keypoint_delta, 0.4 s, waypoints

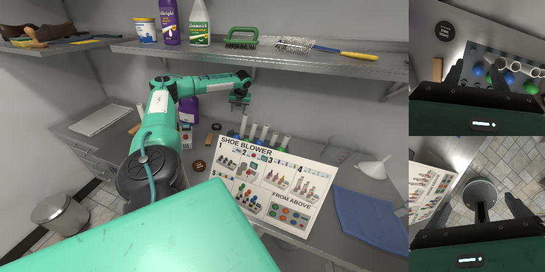R 420 300 66, 0 100 0, 42 0 -91, 110. L 197 440 751, 7 96 28, 97 0 -26, 55. Base. Head 65 40. Camera 657, 0 65 76, 100 0 0

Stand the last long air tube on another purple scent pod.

R500499500500501500500501500 L553502499503500498504500503 B500500500
